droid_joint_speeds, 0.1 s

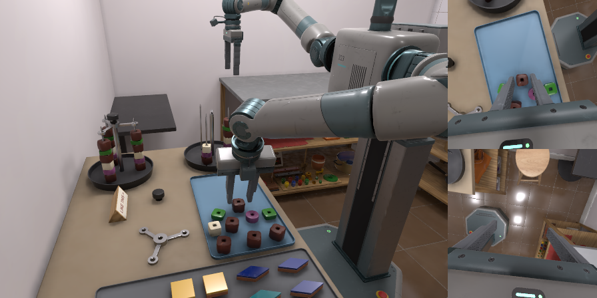R joints -6 114 17 124 -64 85 -142, 408 -443 237, 0 0 -100, 0 -100 0, 128. L joints 103 51 -115 105 -71 61 -51, 577 239 46, -4 -32 -95, -99 11 0, 41. Torso joints 676. Base. Camera 775 837 496, -23 -87 -44, -97 25 1

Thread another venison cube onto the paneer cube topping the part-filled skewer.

[0.00, 0.00, 0.00, 0.00, 0.00, 0.00, 0.00, 0.00, -0.05, -0.01, 0.00, -0.01, -0.03, -0.04, 0.00, 0.68, 0.000, 0.000, 0.000, 0.00]
